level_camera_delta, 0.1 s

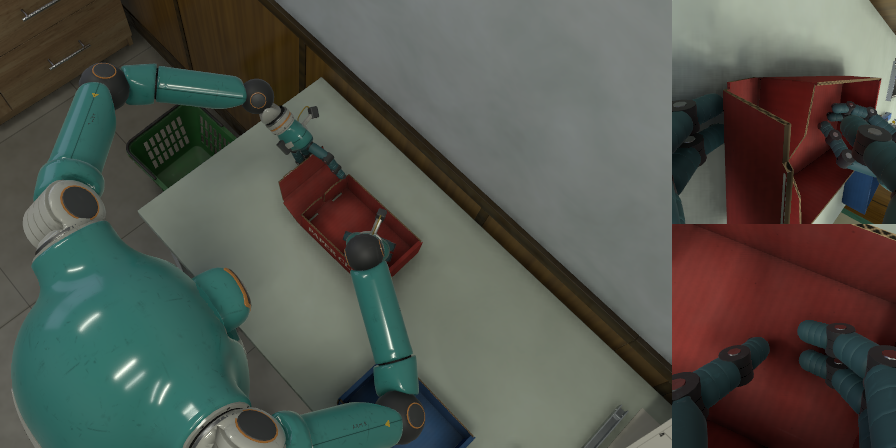R 146 1376 564, 14 88 45, 94 2 -34, 20, tips 0 -19 146, 12 17 147, -12 18 146. L 53 1339 717, 67 62 -41, 45 -77 -45, 80, tips 0 49 145, 12 -48 147, -12 -47 147. Base. Camera 1401, 5 91 40, 100 -5 0

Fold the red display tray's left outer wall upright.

R500510499500500501504t500500500i500500500m500508503 L507486494493500493499t500500500i500501500m500500500 B500500500
